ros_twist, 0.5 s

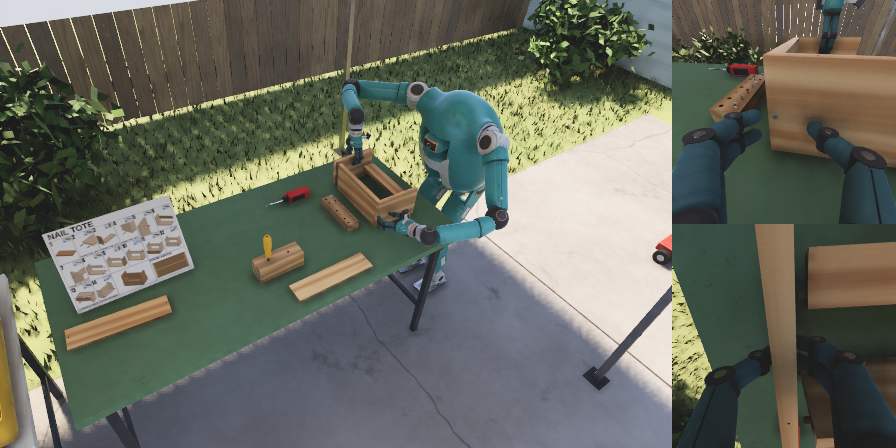R 447 -212 108, 0 2 -100, 3 100 2, 11, tips 0 -13 145, 12 15 146, -12 15 146. L 538 158 73, 12 -96 -25, -99 -12 -4, 50, tips 0 34 146, 12 -33 146, -12 -33 146. Base. Camera 1567 1191 1359, -44 -59 -68, -83 56 5

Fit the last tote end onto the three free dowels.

right_twist: {linear: {x: -0.001, y: 0.007, z: -0.011}, angular: {x: 0.00, y: 0.00, z: 0.00}}
right_gripper: {position: 0.000}
right_thumb: {thumb_x: 0.000, thumb_y: 0.000, thumb_z: 0.000}
right_index: {index_x: 0.000, index_y: 0.000, index_z: 0.000}
right_middle: {middle_x: 0.000, middle_y: 0.000, middle_z: 0.000}
left_twist: {linear: {x: -0.001, y: -0.001, z: 0.000}, angular: {x: 0.00, y: 0.00, z: 0.00}}
left_gripper: {position: 0.050}
left_thumb: {thumb_x: 0.000, thumb_y: 0.000, thumb_z: 0.000}
left_index: {index_x: 0.000, index_y: 0.000, index_z: 0.000}
left_middle: {middle_x: 0.000, middle_y: 0.000, middle_z: 0.000}
cmd_vel: {linear: {x: 0.000, y: 0.000}, angular: {z: 0.000}}
